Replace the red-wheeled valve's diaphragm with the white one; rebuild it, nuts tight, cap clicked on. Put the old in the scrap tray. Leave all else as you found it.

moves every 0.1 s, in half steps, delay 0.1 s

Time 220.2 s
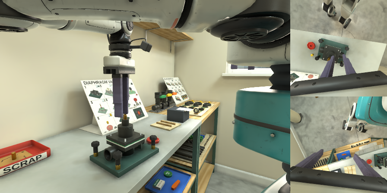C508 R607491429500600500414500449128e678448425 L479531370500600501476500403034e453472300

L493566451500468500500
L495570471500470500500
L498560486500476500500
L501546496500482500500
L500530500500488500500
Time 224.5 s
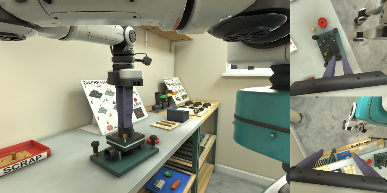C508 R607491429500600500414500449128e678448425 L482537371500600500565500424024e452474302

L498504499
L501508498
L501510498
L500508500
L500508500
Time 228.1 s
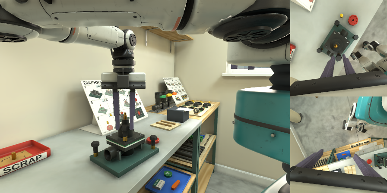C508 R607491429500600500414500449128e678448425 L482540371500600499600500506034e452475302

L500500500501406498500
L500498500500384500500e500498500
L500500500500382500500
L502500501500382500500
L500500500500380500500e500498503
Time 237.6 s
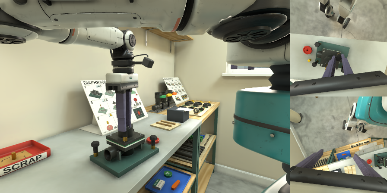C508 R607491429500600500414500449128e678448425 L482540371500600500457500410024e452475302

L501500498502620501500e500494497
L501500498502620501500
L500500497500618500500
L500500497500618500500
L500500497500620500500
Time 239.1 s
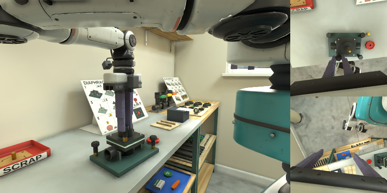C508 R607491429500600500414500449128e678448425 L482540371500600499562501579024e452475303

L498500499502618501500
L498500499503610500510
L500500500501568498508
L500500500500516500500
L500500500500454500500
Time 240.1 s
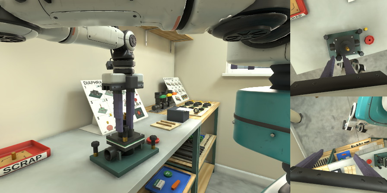C508 R607491429500600500414500449128e678448425 L482540371500600500557500582032e452475302

L500500500500382500500
L499500502500382500500
L500500500500382500500
L500500500500380500500e500496503
L502500501500380500500
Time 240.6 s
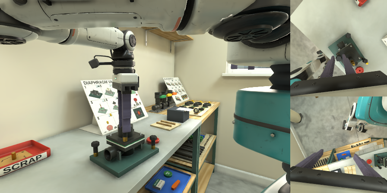C508 R607491429500600500414500449128e678448425 L482540371500600500452500587032e453475302

L500500500501382498500
L500500500500382497500
L500500500498382499500e499494502
L500500500500382500500
L500498500500380500500
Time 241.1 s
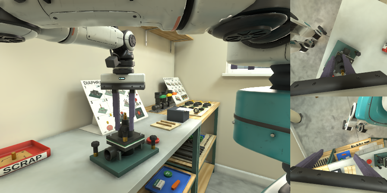C508 R607491429500600500414500449128e678448425 L482540371500600500400500495032e452475302

L500500500500380500500
L500500500500382500500
L500500500500382497500
L500500500501380498500e500496497
L500500500500380500500
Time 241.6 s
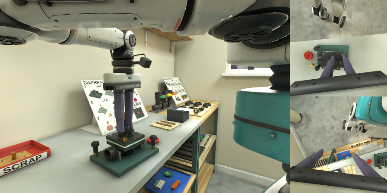C508 R607491429500600500414500449128e678448425 L482540371500600500461500408032e453476302

L500500500500382500500
L500500500498382499500
L500500500500390500483
L500500500500430500500
L501500498500472500500
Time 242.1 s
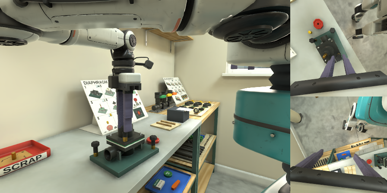C508 R607491429500600500414500449128e678448425 L482540371500600500560500420032e453476302

hold
hold
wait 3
L500500500500550500500e498490496
L500500500500600500500
L500500500500618500500
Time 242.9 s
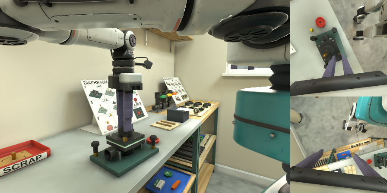C508 R607491429500600500414500449128e678448425 L482540371500600500553500415025e452475302

L501500498500620500500
L501500498500620500500
L501500498500618500500
L501500498500618500500e500494500
L501500498500620500500
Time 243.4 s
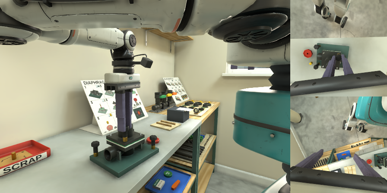C508 R607491429500600500414500449128e678448425 L482540371500600500447500415025e453476302

L501500498500620500500
L500500497500620500500
L500500497500620500500
L500500497500620500500e500498497
L500500497500618500500
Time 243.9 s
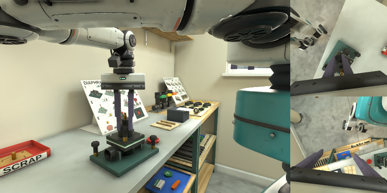C508 R607491429500600500414500449128e678448425 L482540371500600500401500511025e453475302

L500500497500618500500
L500500497500620500500e500496500
L500500497500620500500
L498500499500620500500
L498500499500620500500
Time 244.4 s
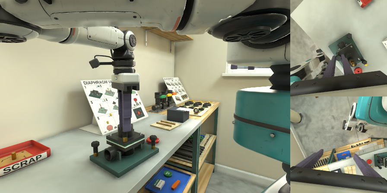C508 R607491429500600500414500449128e678448425 L482540371500600500466500594025e452475302

L498500499500618500500e500496500
L498500499500618500500
L498500499502620501500
L498500499502620501500
L498500499500618500500
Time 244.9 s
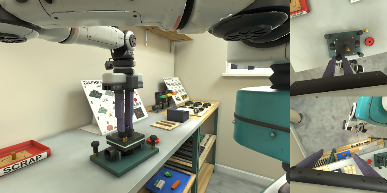C508 R607491429500600500414500449128e678447425 L482540371500600500570500571025e452475302

L498500499500610500510e500494500
L500500500500570500508
L500500500500516500500
L500500500500452500500
L500500500500404500500
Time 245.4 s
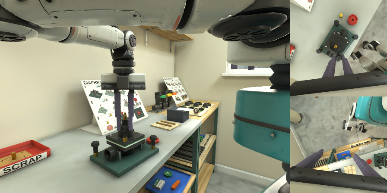C508 R607491429500600500414500449128e678448425 L482540371500600500600500506025e452474302

L500500500500386500500
L500500500500382500500
L500500500500380500500e498494496
L500500500500380500500
L500500500500382500500
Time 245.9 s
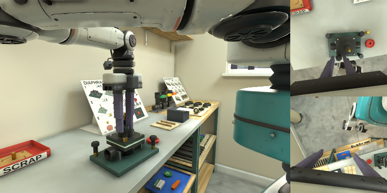C508 R607491429500600500414500449128e678448425 L482541371500600500548500588032e452475302

L500500500500382500500
L500500500500382500500
L500500500500380500500e500498500
L500500500500380500500
L500500500500382500500
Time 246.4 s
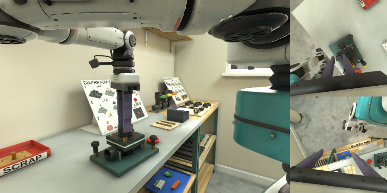C508 R607491429500600500414500449128e678447425 L482540371500600500442500581033e453475302

L500500500500382500500
L502500501500382500500e498498499
L500500500501382498500
L500498500501380498500
L500500500498380499500
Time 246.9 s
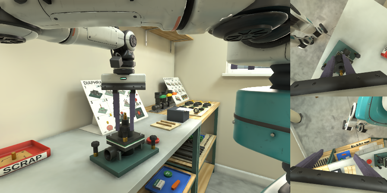C508 R607491429500600500414500449128e678448425 L482540371500600500401500484033e453475302

L500500500498382499500e499494502
L500500500500382500500
L500500500500382500500
L500500500501382498500
L500500500501380498500
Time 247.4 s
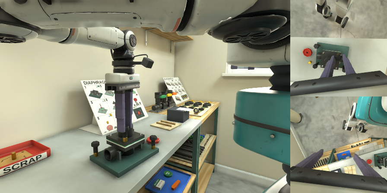C508 R607491429500600500414500449128e678448425 L482540371500600500471500404033e452475302

L500500500500380500500
L500500500500390500483e500494503
L500500500500430500500
L500500500500472500500
hold
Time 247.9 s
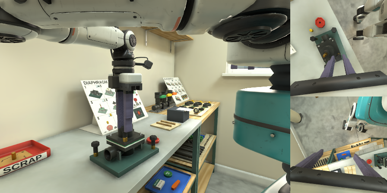C508 R607491429500600500414500449128e678448425 L482540371500600500562500422033e452475302

hold
hold
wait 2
L500500500500550500500
L500500500500600500500
L501500498500616500500
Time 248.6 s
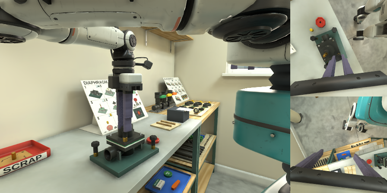C508 R607491429500600500414500449128e678448425 L482540371500600500553500415024e453475302

L501500498500618500500
L501500498500618500500e500494500
L501500498500618500500
L501500498500618500500
L501500498500618500500
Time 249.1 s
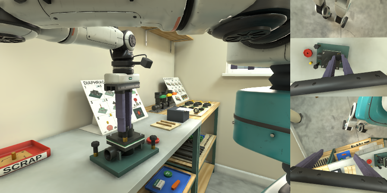C508 R607491429500600500414500449128e678448425 L482540371500600500448500414024e452475302

L501500498500618500500
L500500497502620501500e502496501
L500500497502620501500
L500500497502618501500
L500500497499618502500
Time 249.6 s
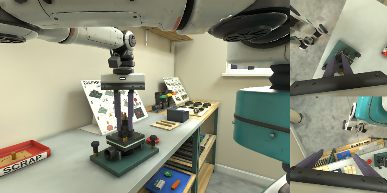C508 R607491429500600500414500449128e678448425 L482540372501600500400501509024e453475302

L500500497500618503500e500496503
L498500496500618503500
L498500496500618503500
L497500497502618501500
L498500499502616501500e500498497
